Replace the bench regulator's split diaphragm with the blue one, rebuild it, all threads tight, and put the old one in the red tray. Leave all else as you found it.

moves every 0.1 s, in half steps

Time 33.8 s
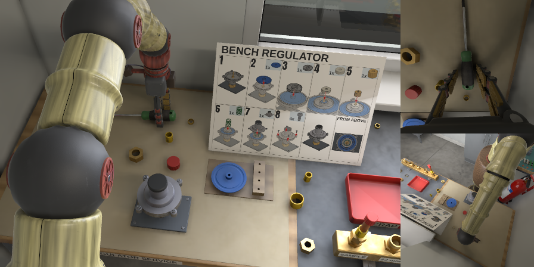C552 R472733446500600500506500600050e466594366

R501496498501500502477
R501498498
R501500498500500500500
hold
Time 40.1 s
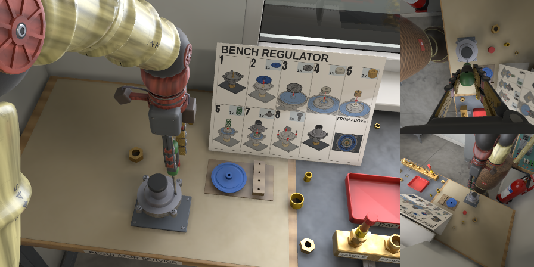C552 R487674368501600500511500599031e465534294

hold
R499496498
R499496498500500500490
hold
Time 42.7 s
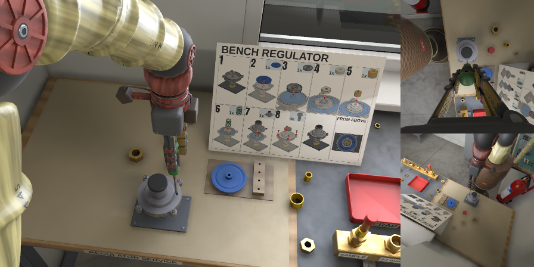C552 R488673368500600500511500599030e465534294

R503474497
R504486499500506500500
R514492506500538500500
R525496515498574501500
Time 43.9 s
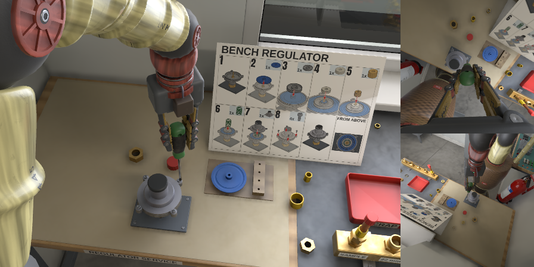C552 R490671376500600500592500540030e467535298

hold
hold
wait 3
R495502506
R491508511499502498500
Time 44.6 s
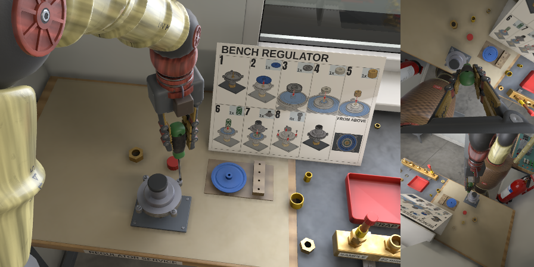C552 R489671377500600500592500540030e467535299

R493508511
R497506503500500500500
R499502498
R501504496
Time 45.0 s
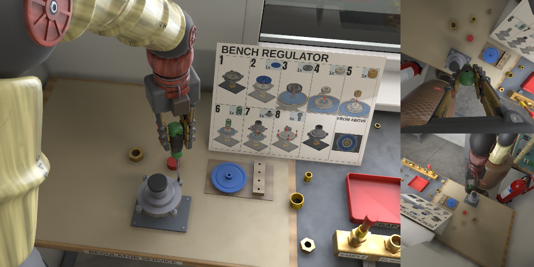C552 R488674378500600500592500540030e467536301

hold
hold
hold
R499500498500450500500
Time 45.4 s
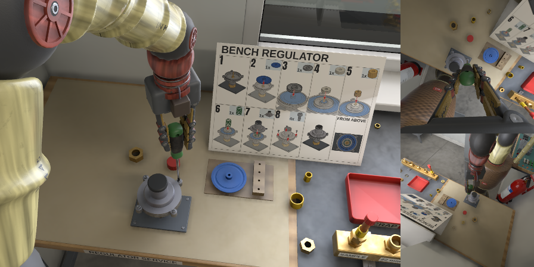C552 R488674378500600500591500542030e467536301

R501502498499402498500
R501502498499376498500
R501502498500374500500
R501502498500372500500
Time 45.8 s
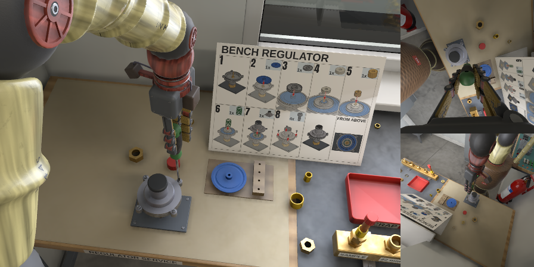C552 R488674378500600500528500596030e467536302

R501502498500372500500
R501500498500374500500
R501500498499374498500
R501500498501374498500
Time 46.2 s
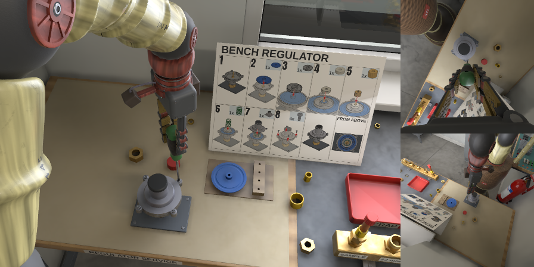C552 R488674378500600500442500582030e467536302

R501500498502374499500
R502500499500374500500
R500500500499374498500
R500500500501374498500
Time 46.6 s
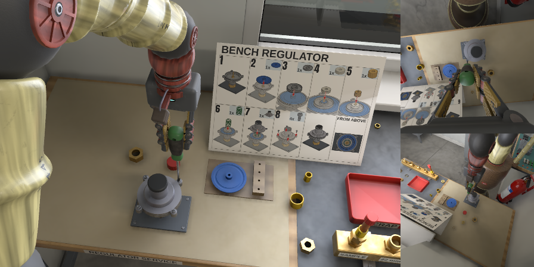C552 R489674378500600499400500507030e467537302

R499500498502374499500
R501500498502374499500
R499500498502374499500
R499500498502374499500
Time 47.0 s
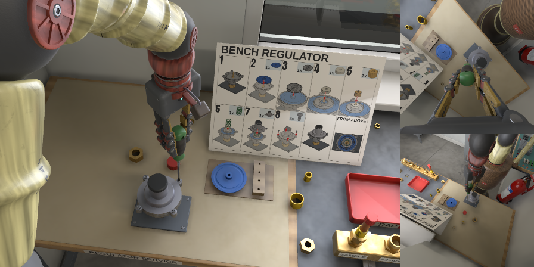C552 R489674378500600500432500427030e467537302

R499500498500374500500
R499500498500374500500
R499500498502374499500
R499500496502374499500
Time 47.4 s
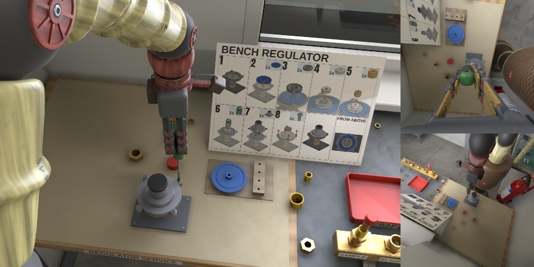C552 R489674378500600500514500401030e467537302

R499498496502382499500
R499496498500422500500
R499492498500476500500
R499490498500544500500
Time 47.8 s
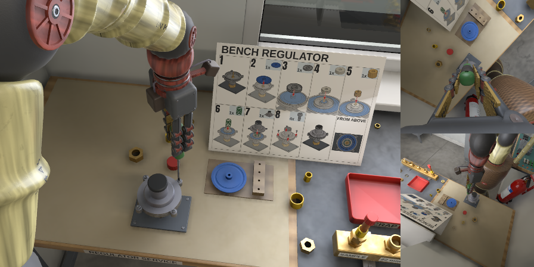C552 R488674378500600500552499415030e467537301

R499492498501596502500
R501496498501620502500
R501498498500624500500
R502496499500624500500
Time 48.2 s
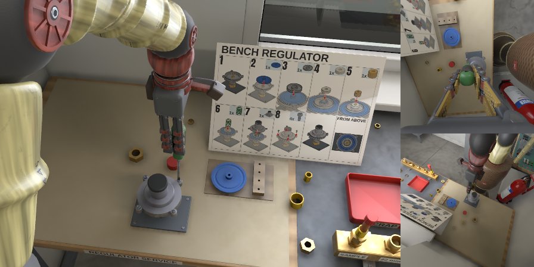C552 R488674378500600500472500404030e467537301

R502496499500626500500
R501496498500626500500
R501496496500626500500
R499496498501626502500
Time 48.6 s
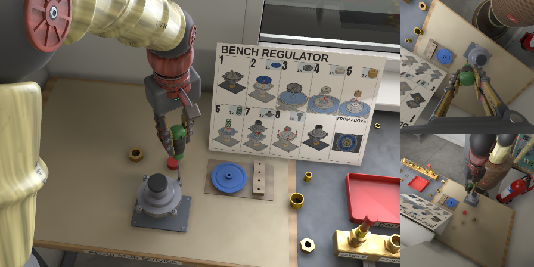C552 R489673378501600500408501461030e467537301

R501496498501626502500
R501498498501626502500
R501498498500626500500
R499496496500626500500
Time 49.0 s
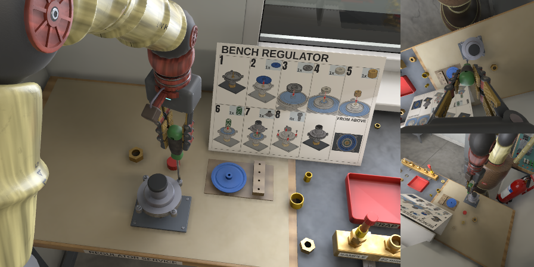C552 R489674378500600500412500548030e467537301

R499496496500626500500
R499496496501626502500
R501498498501626502500
R501498498501626502500
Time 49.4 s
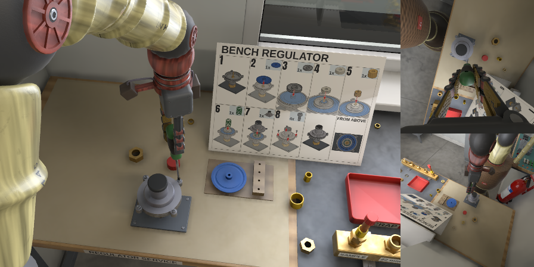C552 R489674378500600500482500598030e467537301

R499502498500624500500e504498513
R499502498500624500500
R499502498500626500500
R501502498500626500500
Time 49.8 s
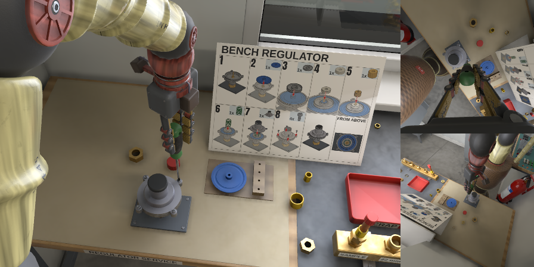C552 R488674378500600500565500576030e467536302

R499502498500618500500
R499502498500576500500
R499500498500532500500
hold
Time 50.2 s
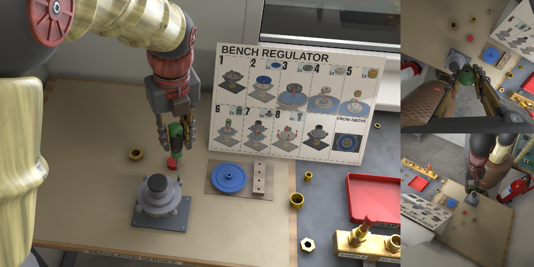C552 R488674378500600500592500540030e467536302

hold
R501500496500450500500
R501500496500400500500
R501500498500374500500
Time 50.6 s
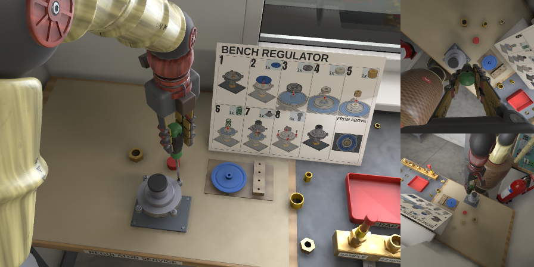C552 R488674378500600500567500574030e467536302

R501500498500372500500
R501500498500372500500
R501500498502372499500
R501500498502370499500
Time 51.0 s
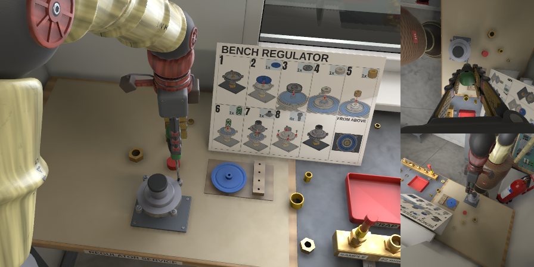C552 R488674378500600500484500599030e467536302

R501500498502370499500
R502500499499372498500
R502500499499372498500
R502500499502372499500
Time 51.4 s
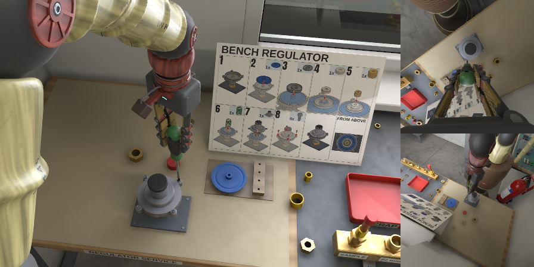C552 R489674378500600499413500549030e467537302

R501500498502372499500
R499500498502372499500
R499500498501370498500
R499500498501370498500
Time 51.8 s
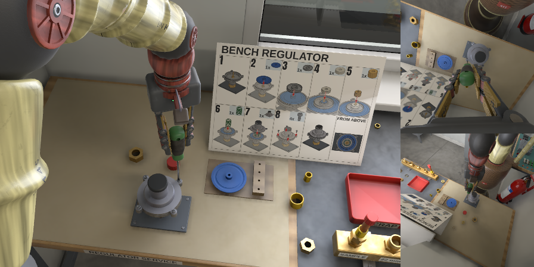C552 R489674378500600500407500463030e467537302

R499500498502372499500
R499500498502372499500
R499500498500372500500
R499500498500372500500
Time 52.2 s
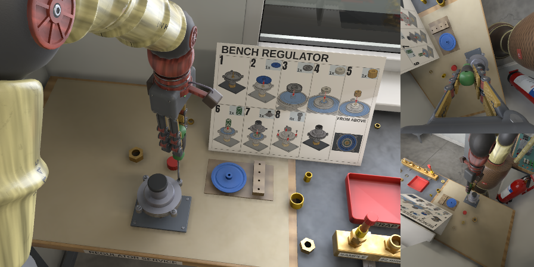C552 R489674378500600499470499405030e467537302

R499500498502372499500
R499500496502370499500
R499498496502378499500
R499496498502420499500
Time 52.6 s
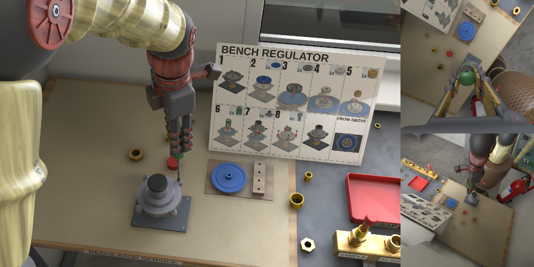C552 R488674378500600500552500414030e467537302

R499492498500476500500
R499490498500544500500
R501492498501594502500
R501496498501620502500
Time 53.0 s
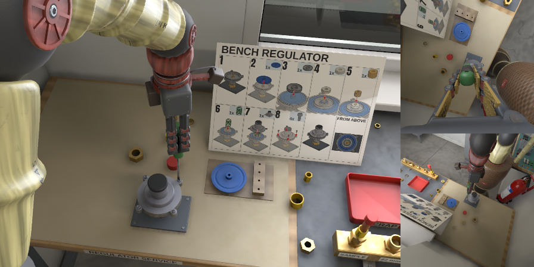C552 R488673378500600500516500401030e467536301

R501498498500626500500
R501496498500626500500
R501496498500626500500
R501496498500626500500
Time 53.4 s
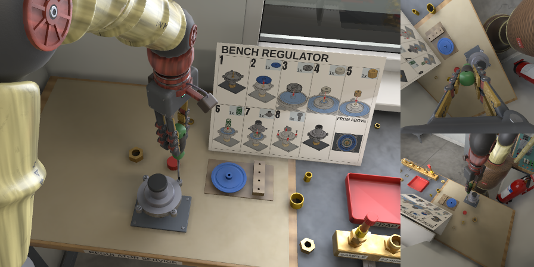C552 R489673378500600500433500426030e467536301

R501498498500624500500
R501498498501624502500
R501496498501626502500
R501496498501626502500
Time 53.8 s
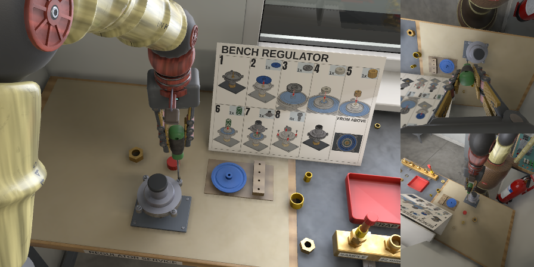C552 R489673378500600500400500505030e467537301

R499496496500626500500
R499496496500626500500
R499496498500626500500
R501498498501626502500
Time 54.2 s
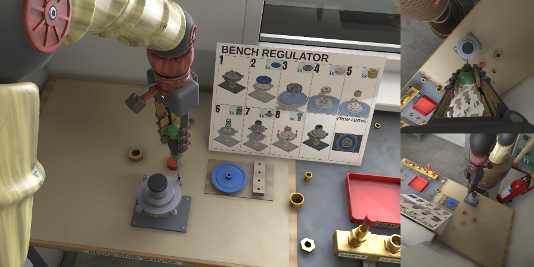C552 R489673378500600500441500581030e467536301

R501498498501626502500
R499498496501626502500
R499500498500626500500
R499502498500626500500
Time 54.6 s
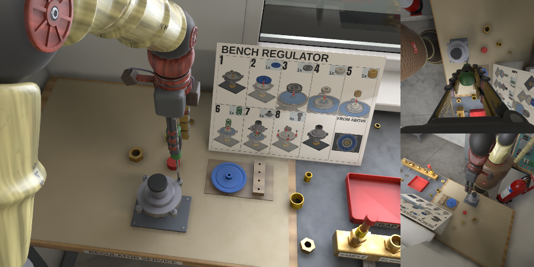C552 R488674378500600500526500597030e467537301

R499502498500626500500
R499502498500626500500
R499502498500618500500
R501502498500576500500
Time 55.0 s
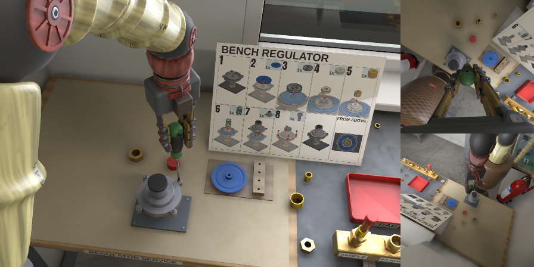C552 R488674378500600500589500545030e467537301

R501500498500530500500
hold
hold
R501500496502450499500
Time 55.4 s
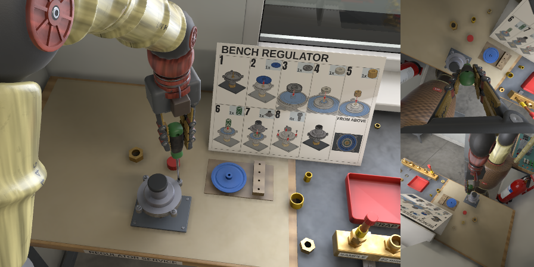C552 R488674378500600500591500542030e467537301

R501500496502400499500
R501500498500374500500
R502500499499372498500
R501500498499372498500
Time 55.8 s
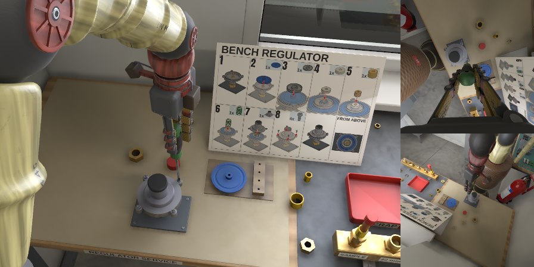C552 R488674378500600500528500596030e467537301

R501500498502372499500
R501500498502372499500
R501500498500370500500
R502500499499370498500
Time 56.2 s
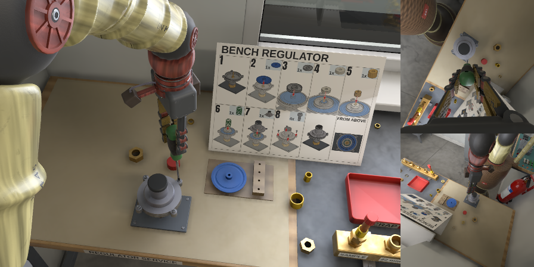C552 R489674378500600500443500582030e467537301

R500500500499372498500
R499500498501372498500
R501500498502372499500
R501500498502370499500
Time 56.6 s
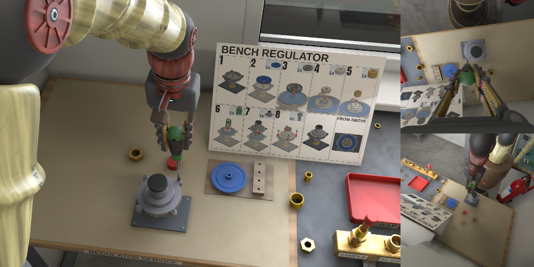C552 R489674378500600500400500508030e467537301

R502500499500372500500
R500500500499372498500
R500500500499372498500
R499500498502370499500
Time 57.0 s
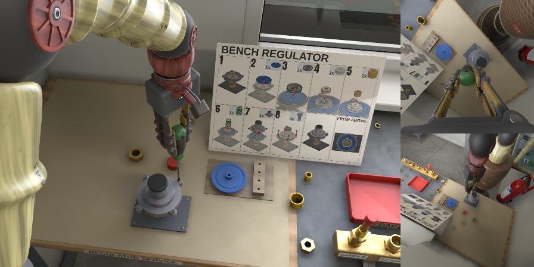C552 R489674378500600499432500427030e467537302

R499500498502370499500
R499500498502372499500
R499500498502372499500
R499500498502372499500
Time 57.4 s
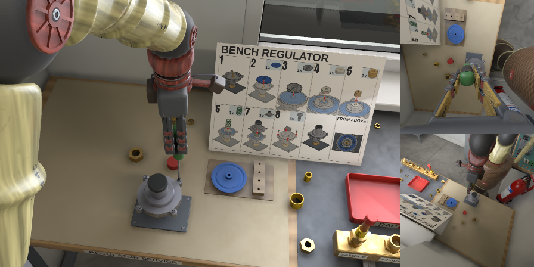C552 R488674378500600500514500401030e467537301

R499498498502380499500
R499496498502420499500
R499492498500474500500
R499490498500542500500
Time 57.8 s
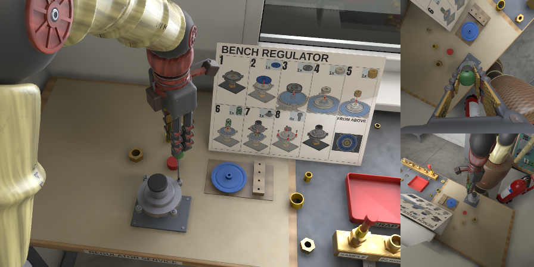C552 R488674378500600500552499415030e467537301

R501492498501594502500
R501496498501620502500
R501498498500626500500
R501496498500626500500
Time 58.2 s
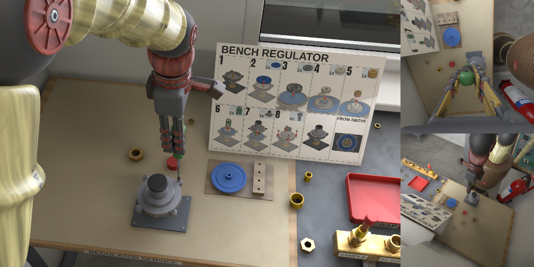C552 R488673378500600500472500404030e467537301

R501496498500626500500
R501496498500626500500
R501496498500626500500
R499498498501626502500
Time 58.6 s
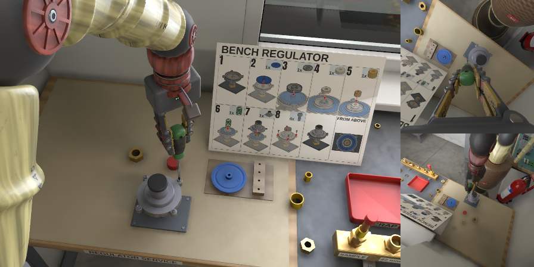C552 R489673378501600500408500462030e467537301

R499496498501624502500
R501496498501624502500
R501496498500626500500
R501498496500626500500
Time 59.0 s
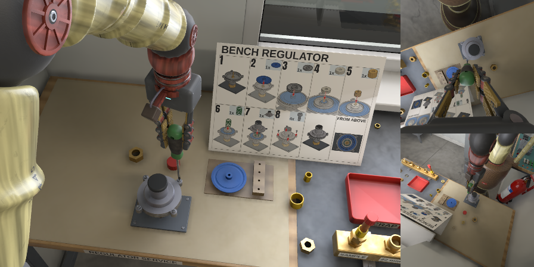C552 R489673378500600500412500547030e467537300

R499498496500626500500
R499496498501626502500
R499496498501626502500
R501498498501626502500
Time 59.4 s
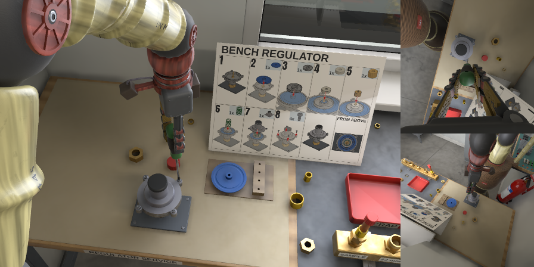C552 R488673378500600500481500598030e467537300

R501502496500626500500
R499502498500626500500
R499502498500626500500
R499502498500626500500
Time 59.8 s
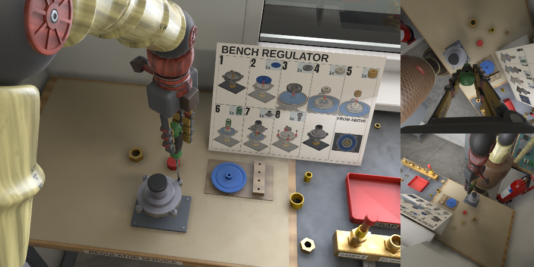C552 R488674378500600500565500576030e467537301

R499502498500618500500
R499502498500576500500
R501500498500530500500
hold
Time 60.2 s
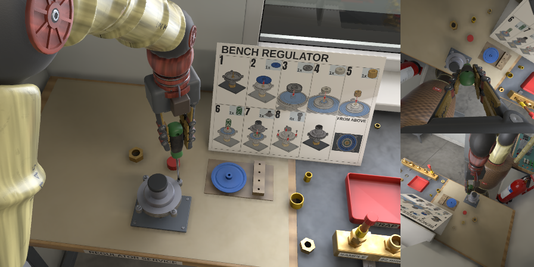C552 R488674378500600499592500540030e467537301

hold
R501500496502450499500
R501500496502400499500
R501500498500374500500
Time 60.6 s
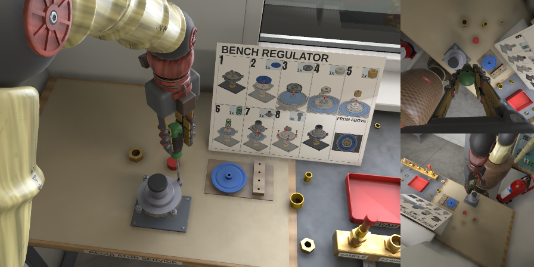C552 R488674378500600500566500575030e467537301

R501500498499372498500
R501500498499372498500
R501500498500372500500
R501500498500372500500
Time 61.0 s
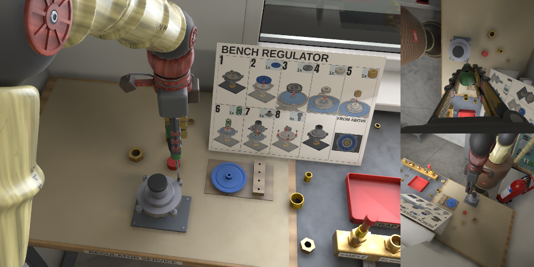C552 R489674378500600500484500599030e467537301

R501500498500372500500
R501500498502372499500
R501500498502372499500
R499500498499370498500
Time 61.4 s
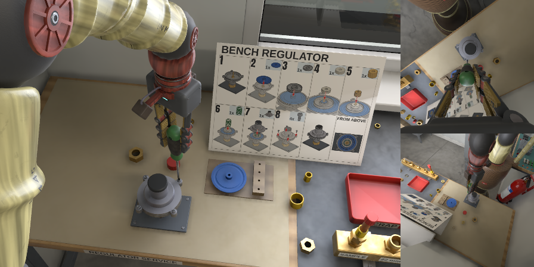C552 R489674378500600500413500550030e467537301

R500500500499370498500
R500500500499372498500
R501500498500372500500
R501500498502372499500
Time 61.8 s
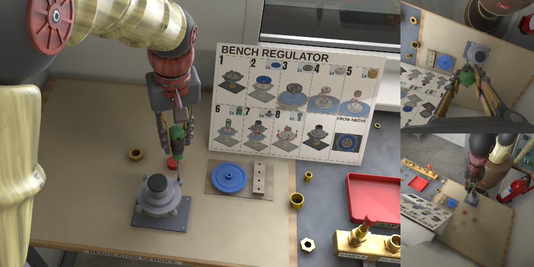C552 R489674378500600499407500463030e467537301

R501500498502372499500
R499500498502372499500
R499500498501370498500
R499500498501370498500
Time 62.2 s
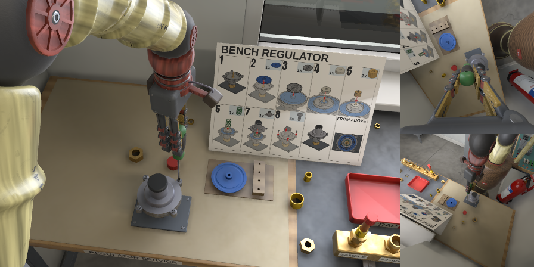C552 R488674378500600500470500405030e467537301

R499500498502372499500
R499500498502372499500
R499498498502380499500
R499496496502420499500
